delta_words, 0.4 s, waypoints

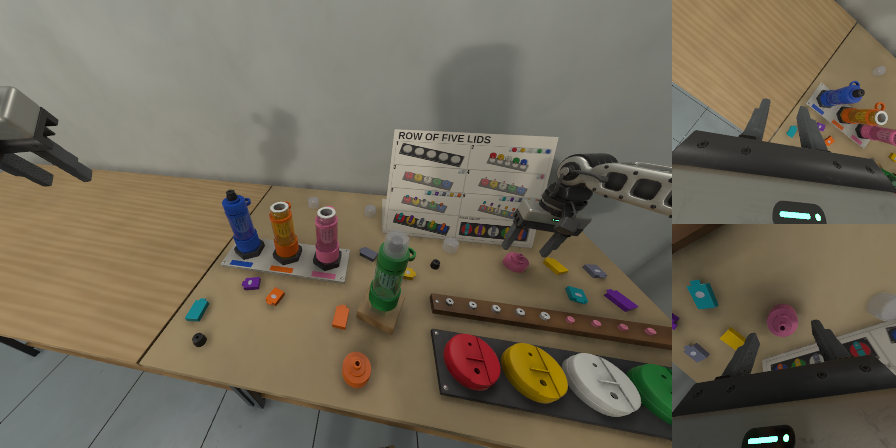R 471 403 388, 0 100 0, -96 0 29, 73. L -402 155 298, -13 87 48, 96 0 27, 39. Base. Head -5 40. Camera 1267, 0 64 77, 100 0 0

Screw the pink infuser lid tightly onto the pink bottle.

R right 2 down 48 near 1 L right 0 B500500500
